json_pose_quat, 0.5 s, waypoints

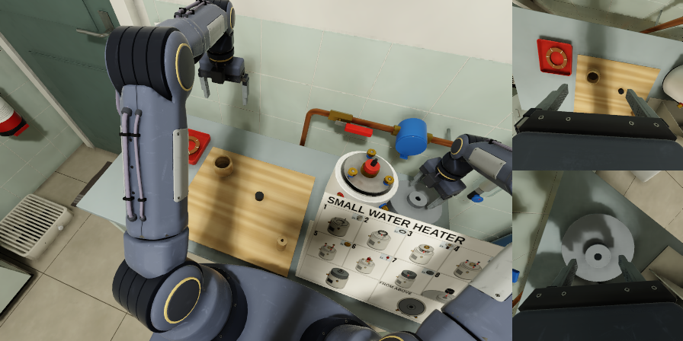R 593 -346 100, 0 0 -100, -81 -59 0, 78. L 582 315 312, 0 0 -100, 7 -100 0, 110. Base. Head 20 56. Camera 41 24 811, 53 19 -83, 34 -94 0
{"right": {"position": [0.593, -0.346, 0.100], "rotation": [0.000, -0.890, 0.455, 0.002], "gripper": 0.078}, "left": {"position": [0.582, 0.315, 0.312], "rotation": [0.001, -0.999, -0.036, 0.002], "gripper": 0.110}, "base": [0.000, 0.000, 0.000], "head": [0.345, 0.971]}

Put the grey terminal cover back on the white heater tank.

{"right": {"position": [0.593, -0.346, 0.066], "rotation": [0.000, -0.890, 0.456, 0.003]}, "left": {"position": [0.582, 0.314, 0.312], "rotation": [0.000, -0.999, -0.036, 0.002]}, "head": [0.343, 0.970]}
